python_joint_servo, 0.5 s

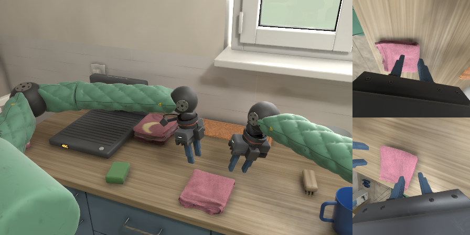R joints 114 53 -105 111 -68 73 24, 727 -195 111, 4 30 -95, 52 -82 -23, 36. L joints 106 28 -94 103 -76 80 155, 734 -43 110, 3 -16 -99, 98 -16 6, 36. Torso joints 512. Camera -114 -372 744, 80 37 -47, 41 -91 -2
right.servo_j([1.989, 0.917, -1.833, 1.936, -1.181, 1.278, 0.415])
right.gripper.move(0.036)
left.servo_j([1.842, 0.490, -1.640, 1.797, -1.320, 1.405, 2.700])
left.gripper.move(0.036)
torso.move(0.512)

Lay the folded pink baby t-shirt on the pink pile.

right.servo_j([1.931, 0.885, -1.796, 1.869, -1.142, 1.305, 0.019])
right.gripper.move(0.039)
left.servo_j([1.823, 0.471, -1.645, 1.734, -1.281, 1.422, 2.716])
left.gripper.move(0.039)
